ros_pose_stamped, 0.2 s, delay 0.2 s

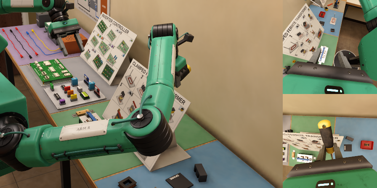R 628 -300 334, 38 6 -92, 9 -100 -3, 26. L 439 64 362, 0 -70 -71, -100 4 -3, 60. Camera -213 -1099 922, 57 66 -49, 77 -63 6
right_pose: {position: {x: 0.6281, y: -0.2999, z: 0.3335}, orientation: {x: -0.979, y: -0.042, z: -0.197, w: 0.023}}
right_gripper: {position: 0.0255}
left_pose: {position: {x: 0.4385, y: 0.0641, z: 0.3621}, orientation: {x: 0.636, y: -0.672, z: 0.274, w: 0.262}}
left_gripper: {position: 0.0597}

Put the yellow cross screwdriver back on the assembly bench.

right_pose: {position: {x: 0.6950, y: -0.3996, z: 0.3301}, orientation: {x: -0.969, y: 0.202, z: -0.141, w: -0.019}}
right_gripper: {position: 0.0000}
left_pose: {position: {x: 0.4389, y: 0.0649, z: 0.3623}, orientation: {x: 0.636, y: -0.672, z: 0.274, w: 0.263}}
